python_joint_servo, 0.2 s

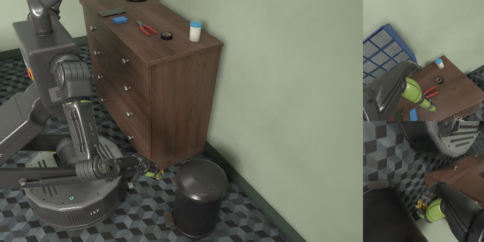R joints -15 44 -31 89 34 -22 -98, 320 -326 312, 70 -31 -64, -13 82 -55, 17, tips 15 29 124, 21 62 125, 4 60 125, -12 58 122, -28 58 109. L joints 133 29 -69 82 90 -103 57, 435 105 1142, 13 -14 -98, -99 4 -14, 96, tips 15 12 123, 21 -106 124, 4 -106 125, -13 -107 122, -28 -104 102. Torso joints 160. Camera -146 -1109 1465, 45 61 -65, 83 -55 6
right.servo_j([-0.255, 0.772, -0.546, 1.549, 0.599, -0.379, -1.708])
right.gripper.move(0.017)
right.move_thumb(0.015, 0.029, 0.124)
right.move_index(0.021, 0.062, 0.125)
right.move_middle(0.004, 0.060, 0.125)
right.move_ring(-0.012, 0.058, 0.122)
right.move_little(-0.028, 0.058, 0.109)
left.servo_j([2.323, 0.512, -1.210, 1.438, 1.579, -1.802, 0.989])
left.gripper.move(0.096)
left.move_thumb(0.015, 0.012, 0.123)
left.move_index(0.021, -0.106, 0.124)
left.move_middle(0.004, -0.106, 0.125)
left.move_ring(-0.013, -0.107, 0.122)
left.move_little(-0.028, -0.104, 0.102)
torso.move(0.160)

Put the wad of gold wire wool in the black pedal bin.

right.servo_j([-0.274, 0.632, -0.458, 1.381, 0.403, -0.332, -1.728])
right.gripper.move(0.002)
right.move_thumb(0.015, 0.050, 0.118)
right.move_index(0.020, 0.051, 0.122)
right.move_middle(0.004, 0.054, 0.123)
right.move_ring(-0.012, 0.055, 0.120)
